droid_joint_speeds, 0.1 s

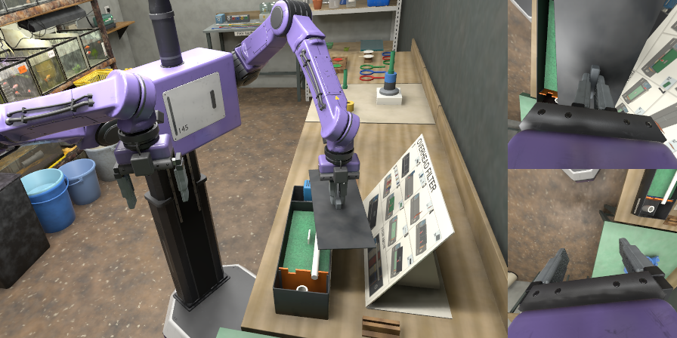R joints 155 71 46 119 74 121 -139, 400 -311 379, 0 0 -100, 64 76 0, 94. L joints 131 -2 22 85 -5 -58 -3, 545 100 193, -1 1 -100, 75 66 0, 13. Torso joints 835. Base. Camera 975 -567 791, -63 57 -53, 71 70 -10

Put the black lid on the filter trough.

[0.00, 0.00, 0.00, 0.00, 0.00, 0.00, 0.00, 0.00, -0.66, -0.29, 0.05, -0.92, -0.02, -0.27, -0.22, 0.99, 0.000, 0.000, 0.000, 0.00]
